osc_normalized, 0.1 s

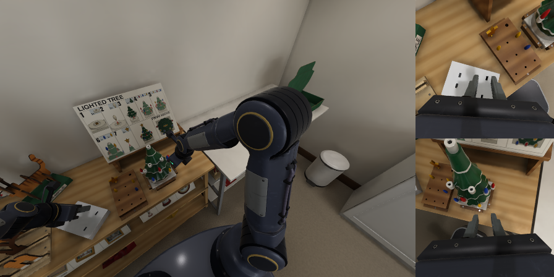R 470 -62 181, 40 23 -89, 50 -86 0, 28. L 453 353 112, 39 -19 -90, -45 -89 0, 28. Base. Camera 46 -32 740, 64 -29 -71, -41 -91 0

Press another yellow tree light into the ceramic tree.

[-0.004, -0.137, 0.004, 0.001, 0.008, 0.071, 0.48, 0.061, -0.069, -0.033, -0.002, -0.005, -0.103, 0.48, 0.000, 0.000, 0.000]
